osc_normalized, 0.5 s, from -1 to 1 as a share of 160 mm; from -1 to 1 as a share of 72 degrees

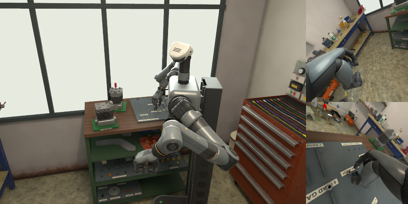R 211 -579 56, -1 -1 -100, 64 77 -1, 14, tips 17 25 123, 25 67 125, 6 44 75, -13 40 67. L 220 510 284, 0 0 -100, -98 19 0, 10, tips 18 -28 107, 26 -65 109, 6 -44 75, -13 -40 67. Camera 155 1247 957, 5 -90 -43, -100 -6 2

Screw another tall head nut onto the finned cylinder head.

[-0.016, 0.052, -0.147, 0.000, 0.000, -0.014, 0.76, -0.003, 0.001, 0.001, -0.003, 0.004, -0.001, 0.000, 0.000, 0.000, 0.000, 0.000, 0.001, 0.001, 0.000, 0.000, 0.000, 0.000, 0.000, 0.79, 0.000, 0.000, 0.000, 0.000, 0.000, 0.000, 0.000, 0.000, 0.000, 0.000, 0.000, 0.000]
